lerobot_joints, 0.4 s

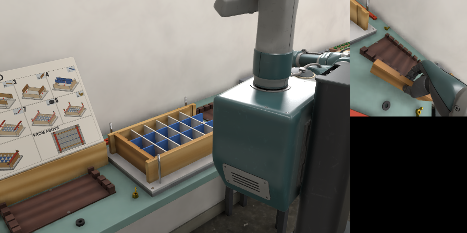R joints 98 102 -107 80 100 -44 -17, 405 -644 62, 0 -1 -100, 99 -16 0, 13, tips 14 31 125, 20 59 125, 5 59 125, -10 40 66, -22 39 60. Torso joints 650. Base. Camera -253 630 660, 60 -67 -43, -76 -65 -3
{"j1.pos": 97.7, "j2.pos": 101.5, "j3.pos": -107.5, "j4.pos": 80.0, "j5.pos": 99.9, "j6.pos": -43.8, "j7.pos": -17.0, "grip.pos": 13, "thumb_x.pos": 14.0, "thumb_y.pos": 31.3, "thumb_z.pos": 125.3, "index_x.pos": 20.1, "index_y.pos": 58.9, "index_z.pos": 124.6, "middle_x.pos": 4.9, "middle_y.pos": 59.1, "middle_z.pos": 125.4, "ring_x.pos": -9.8, "ring_y.pos": 40.0, "ring_z.pos": 65.8, "little_x.pos": -21.5, "little_y.pos": 39.2, "little_z.pos": 59.6, "t1.pos": 650.4, "forward.pos": 0.0, "left.pos": 0.0, "turn_left.pos": 0.0}

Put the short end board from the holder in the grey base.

{"j1.pos": 100.1, "j2.pos": 100.5, "j3.pos": -102.6, "j4.pos": 82.7, "j5.pos": 106.8, "j6.pos": -54.3, "j7.pos": -32.3, "grip.pos": 0, "thumb_x.pos": 14.2, "thumb_y.pos": 40.6, "thumb_z.pos": 123.3, "index_x.pos": 20.0, "index_y.pos": 56.4, "index_z.pos": 123.8, "middle_x.pos": 4.4, "middle_y.pos": 57.2, "middle_z.pos": 124.5, "ring_x.pos": -9.9, "ring_y.pos": 40.0, "ring_z.pos": 66.6, "little_x.pos": -21.1, "little_y.pos": 39.3, "little_z.pos": 60.3, "t1.pos": 650.4, "forward.pos": 0.0, "left.pos": 0.1, "turn_left.pos": 0.0}
